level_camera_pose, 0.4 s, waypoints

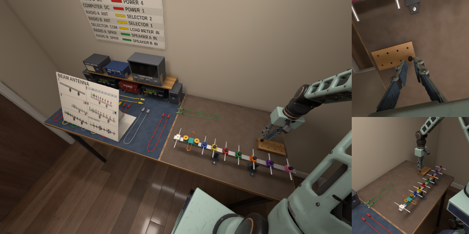R 476 594 347, 0 100 0, -95 0 31, 20. Head 33 52. Camera 674, 0 78 62, 100 0 0
R619649337500600500405500531020 E500500

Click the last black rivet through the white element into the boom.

R619657337 E499500
